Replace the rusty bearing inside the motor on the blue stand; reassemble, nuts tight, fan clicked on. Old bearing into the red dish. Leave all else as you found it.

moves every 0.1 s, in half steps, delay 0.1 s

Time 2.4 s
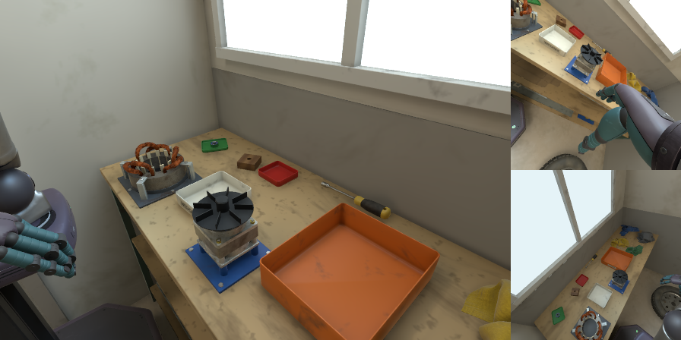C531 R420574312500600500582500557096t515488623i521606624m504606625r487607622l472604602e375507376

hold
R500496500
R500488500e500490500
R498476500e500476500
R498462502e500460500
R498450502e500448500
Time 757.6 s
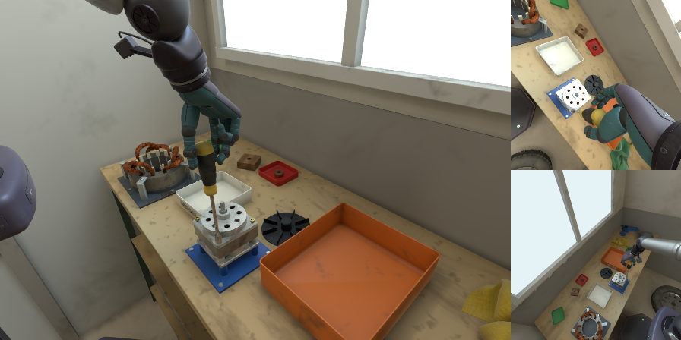C531 R476559361491595470541531586044t515517625i523577626m506577625r490540566l479539560e397454350

R489500499487340499500
R488500497488342497500
R487500494490342493500
R488502492491342491500
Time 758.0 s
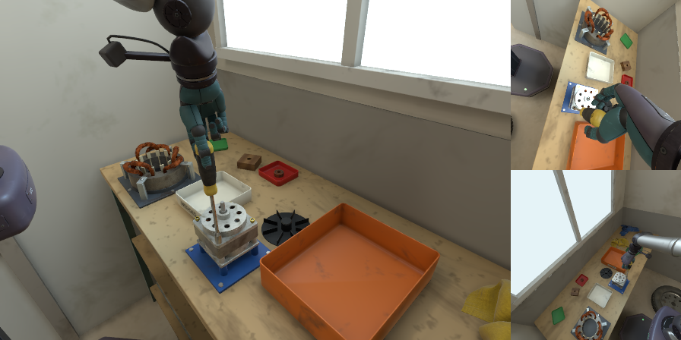C531 R476559361519593467466537586044t515517625i523577626m506577625r490540566l479539560e403456346

R490504489492342490500
R492506490494356489500
R493508490497378488500
R496506494498414490500
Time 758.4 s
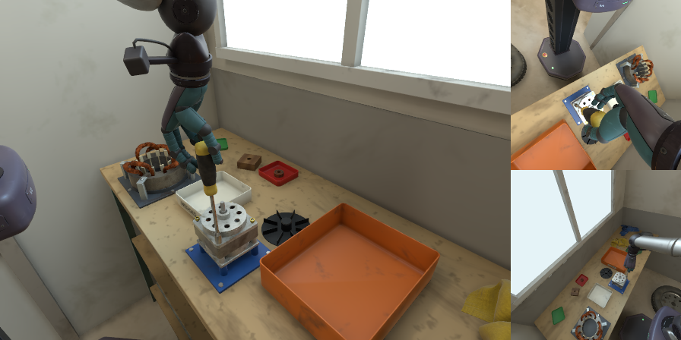C531 R475560361543590489417544535044t515517625i523577626m506577625r490540566l479539560e404457345

R497504497499450493500
hold
R498500499
hold
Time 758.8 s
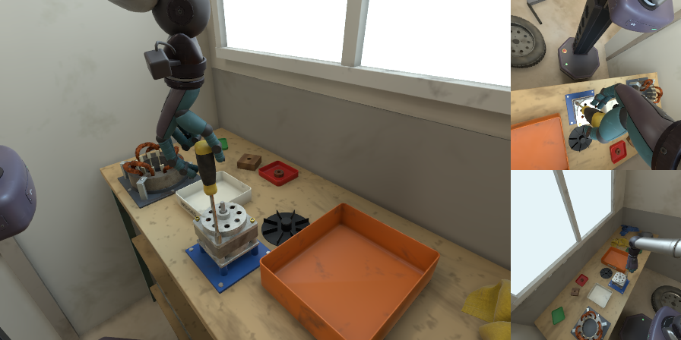C531 R475560361547588502412547510044t515517625i523577626m506577625r490540566l479539560e403456344

hold
Rt500503500i501497500m500498500
Rt500506500i501495500m500495500
Ri500494500
Rt500505500i500494500m500495500
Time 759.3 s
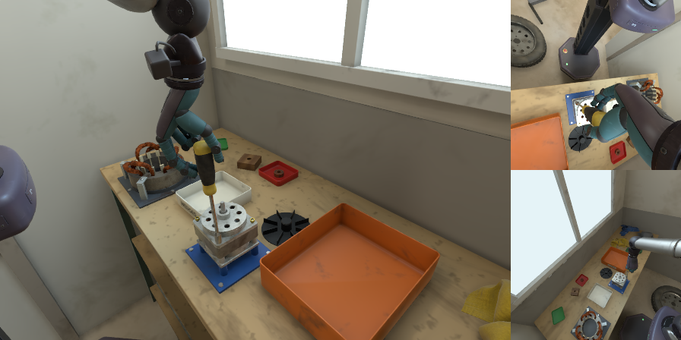C531 R475560361547588502412547510038t515521625i524573626m506574625r490540566l479539560e402456344

Rt500499500i500494500m501500500
Rt500505499i500497499m500498499
Rt500513497i499495498m500494498r500500497l500500498
Rt501517496i499494498m499493498l501500497
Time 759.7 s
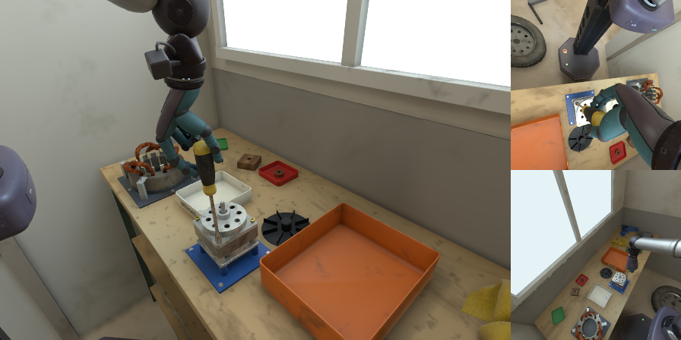C531 R475560361547588502412547510035t515522625i524570626m506573625r490540566l479539560e403456344

Rt501512497m500493498r500500497
Ri499493499m500492498r500500497l501501497
Rr500500497
R500500500501518498500t500510498r500500497l500500498
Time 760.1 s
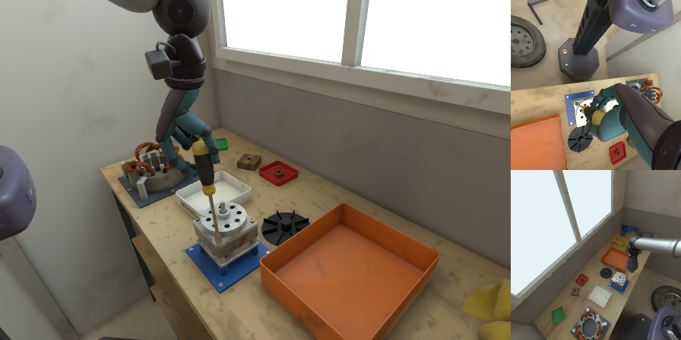C531 R475560361547588502412546510032t516526624i524571625m506573625r490540562l479540556e403457344

R499498502499544497500t500511498i499492498m500491498r500500497l500500498
R499498506499582497500t500513497i499491498m500490497l500500498
R502498510498616499500t500515497i499490498r500501497l500501498
R504500511498640499500l500501498
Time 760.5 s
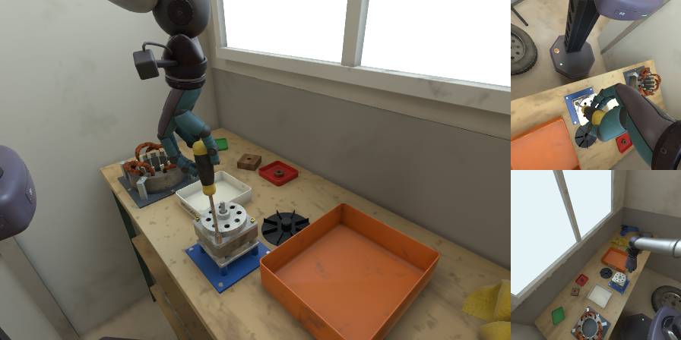C531 R475560361546588491417546530031t516526624i524570625m506573625r490540559l479540553e403456344

R507500510499654497500m500489497
R509500509499660497500r499501499l500501499
R511500505499662497500
R512500503499664497500
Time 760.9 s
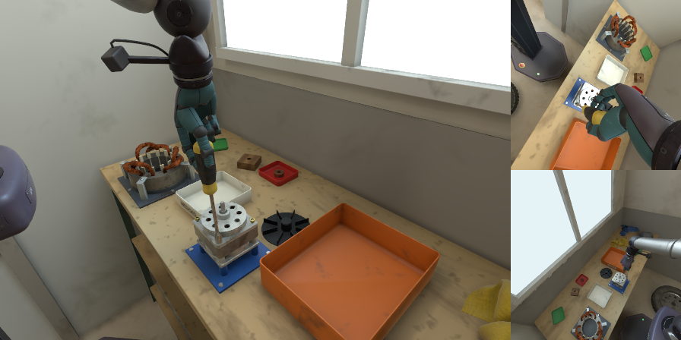C531 R476560361526588461462547580031t515526624i524570625m506573625r490541557l478541552e402456348

R512500499498664499500r500501499l500501499
R511500496498664499500
R510500493498664499500
R509500491498664499500
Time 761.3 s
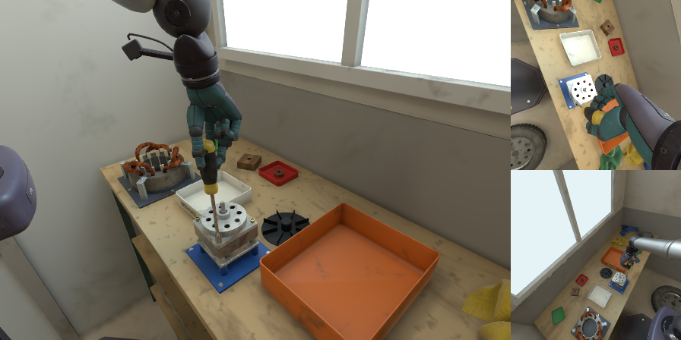C531 R476560362487588455535546581031t515526624i524570625m506573625r490542556l478542551e402456353

R508500488497664501500
R504500486497662501500
R502500486497662501500
R500500485497662501500
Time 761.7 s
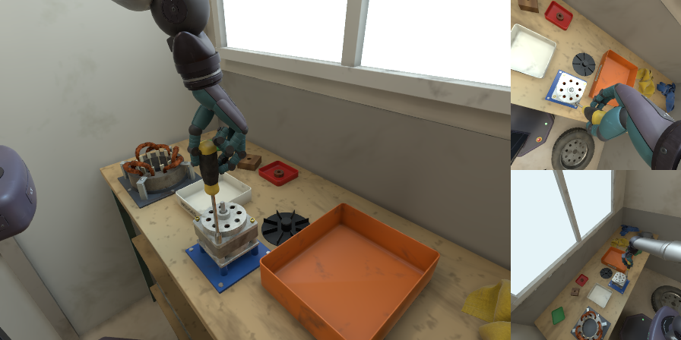C531 R477560361458589480584546528031t515526624i524570625m506573625r490542556l478542551e401456358

R496500485498664504500
R494500484499664502500
R491500487501664503500
R488500488501664503500
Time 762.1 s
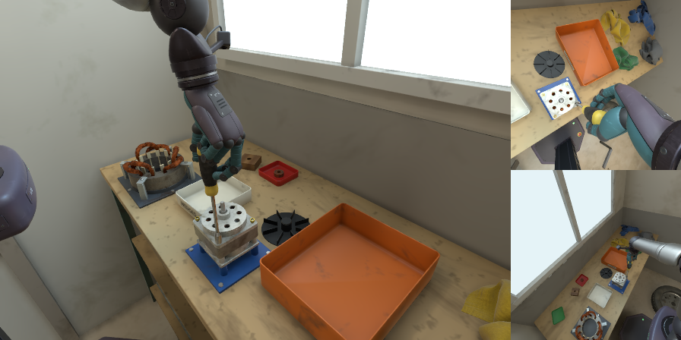C531 R477560360457589518577546455031t515526624i524570625m506573625r490542556l478542551e401456365

R484500491501664503500
R484500493501664503500
R484500497501662503500
R483500499502662501500
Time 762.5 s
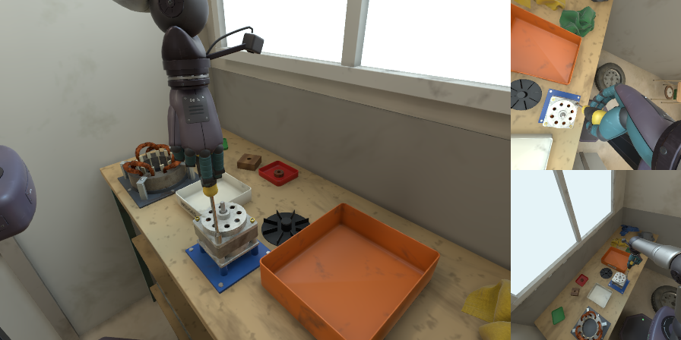C531 R476560360485589544517546413031t515526624i524570625m506573625r490542556l478542551e400457371

R483500503504662502500
R484500506504664502500
R485500509504664500500
R490500508503648499500
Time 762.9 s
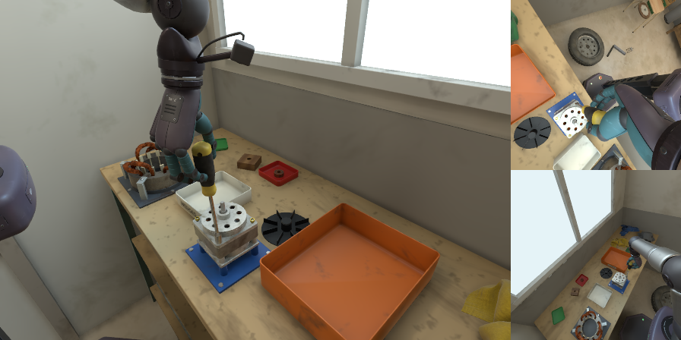C531 R476560360519588543454546424031t515526624i524570625m506573625r490542556l478542551e401459377

R491500509503626499500
R495500506503590499500
Rt502514496i498490497m500489496r500501500
hold
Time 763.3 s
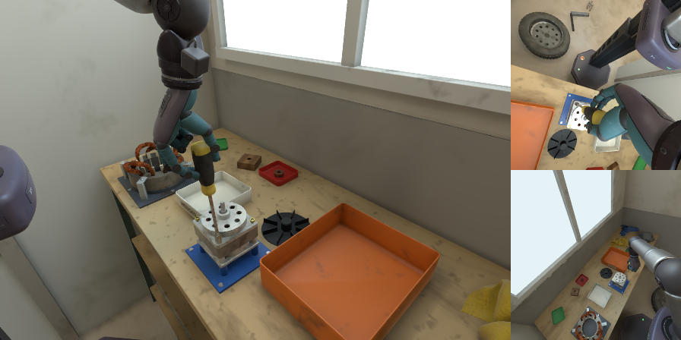C531 R475560360542589519415546475031t515526624i524570625m506573625r490542556l478542551e401461382

hold
hold
hold
hold
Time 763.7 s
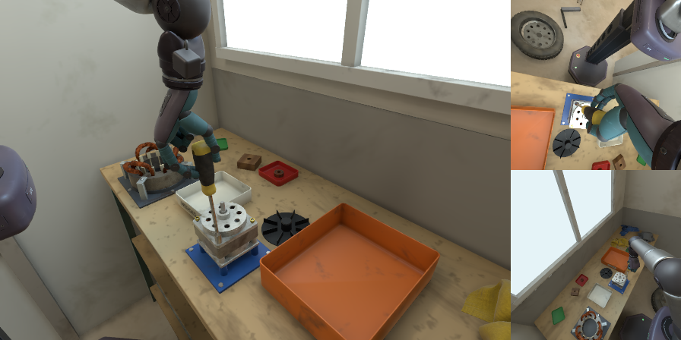C531 R475561361544588517413546481031t516526624i524570625m506573625r490543556l478542551e401461382

Rt500513497
R501498498
R502498496
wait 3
Rt499512497i499491498m500490497
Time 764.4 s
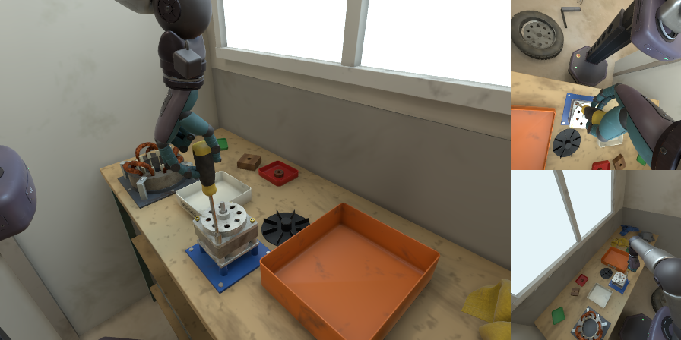C531 R475561360543588517413546481031t516526624i524570625m506573625r490543556l478542551e402461382

Rt500505499i499496499m500496499
Rt500499500i500501500m500501500
Rt500498500i500503500m500503500
Rt500496500i500504500m500504500
hold
Rt500497500m500501500
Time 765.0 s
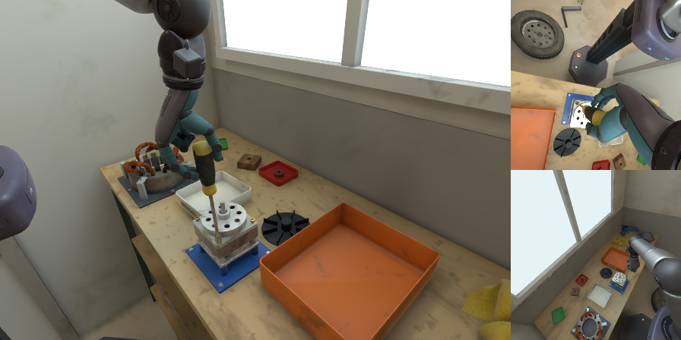C531 R476560360544588517414547481038t516523624i524574625m506576625r490543556l478542551e402461382

Rt500497500i500501500r500500503l500499501
Rt499497500r500499504l500499504
R499498497500482500500t499497501i500501500m501499500r500498507l500498504
R501494494500456500500r500499504l501498506
R504492491500418500500r500500503
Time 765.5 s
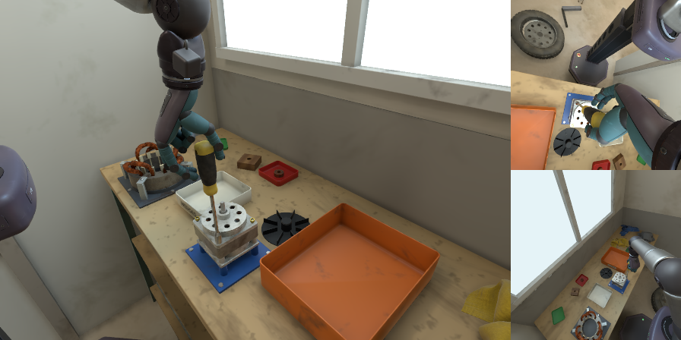C531 R476560360544588518414547480043t515519624i524576625m506577625r490542560l478541554e401461382

R507490490500384500500r500500502l501499504
R507492490500360500500
R510494492500346500500r500500502
R511496494500340500500r500499501l500500501
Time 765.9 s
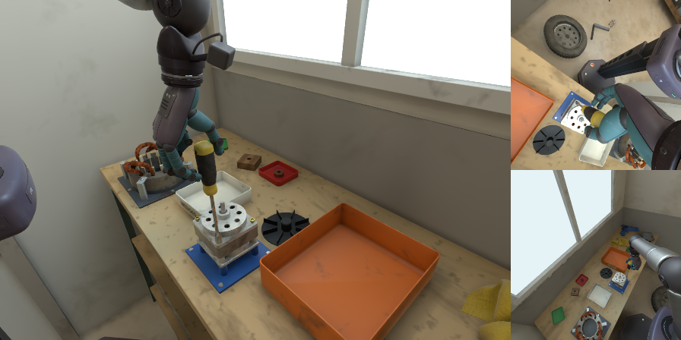C531 R476559360530588537434547441044t515517625i524576625m507576625r490541564l479539559e401459378

R512498497500338500500r500499501
R511498501500338500500r500499501
R510498502500338500500
R509498504498336499500
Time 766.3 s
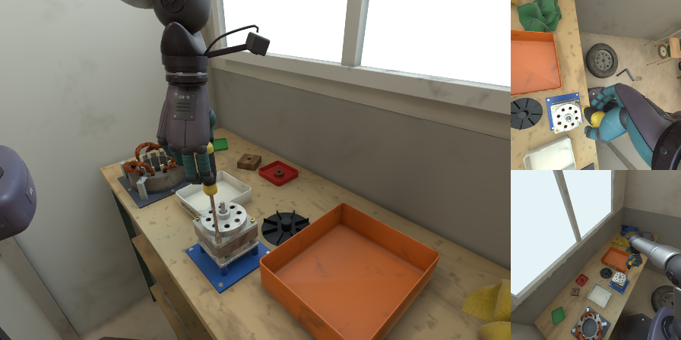C531 R477559360493588547499547412044t515517625i524576625m507576625r490541565l479539560e401458373

R508500506498336499500
R507500510499336497500
R504498511501338498500
R499498511501338498500
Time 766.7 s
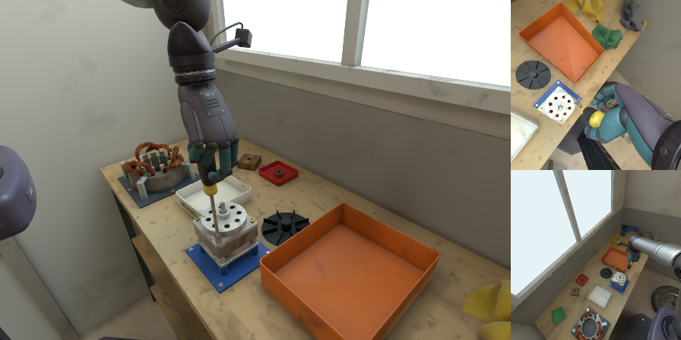C531 R477559360460588526565547441044t515517625i524576625m507576625r490540566l479539560e401457368

R497498512500338500500
R495498511500336500500
R493498510500336500500
R491498509501336498500
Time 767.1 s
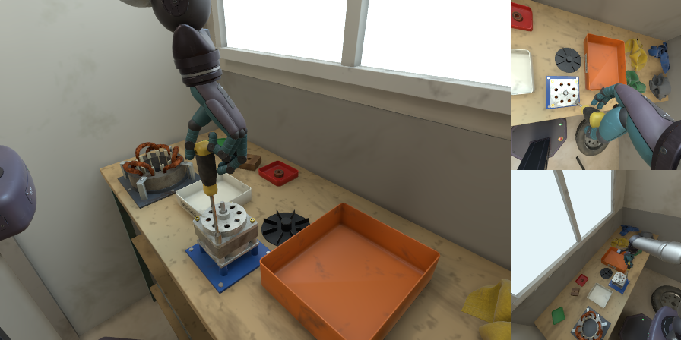C531 R477559361453588488587548509044t515517625i524576625m507576625r490540566l479539560e401456361

R488498508501336498500
R487500505501336498500
R486500502502338501500
R485500500502338501500
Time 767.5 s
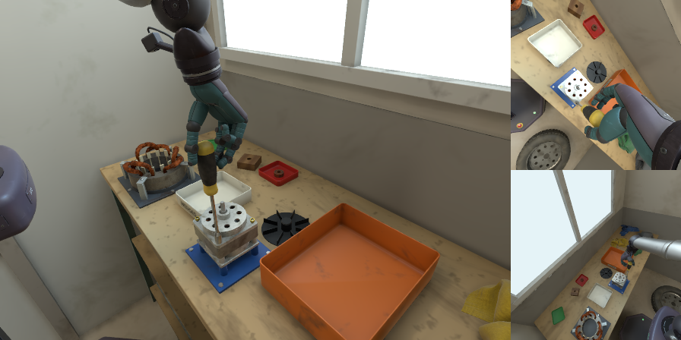C531 R476559361479588457551548572044t515517625i524576625m507576625r490540566l479539560e401455355

R486498498502338501500
R485498495502336501500
R486498492502336501500
R487502490500336500500
